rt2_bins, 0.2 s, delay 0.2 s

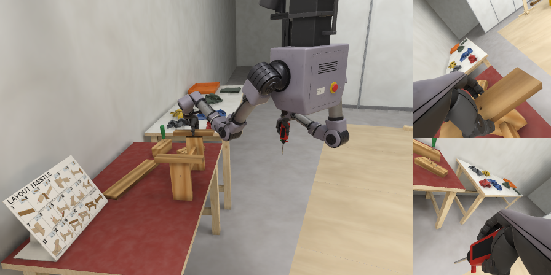R 380 -300 180, 0 0 -100, 97 -26 0, 31, tips -7 20 121, 22 61 123, 5 70 125, -14 78 122, -32 66 110. L 626 189 252, 1 1 -100, -70 72 0, 49, tips 15 -13 124, 23 -78 125, 5 -78 125, -12 -43 56, -28 -40 51. Base. Camera -752 1049 801, 78 -53 -34, -58 -81 -6

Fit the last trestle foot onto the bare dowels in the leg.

0 128 128 128 128 128 128 212 127 128 128 128 128 128 128 128 128 128 128 128 128 128 128 129 128 124 128 128 128 163 128 128 128 128 128 128 128 128 128 128 128 128 128 128 128 128 128 128
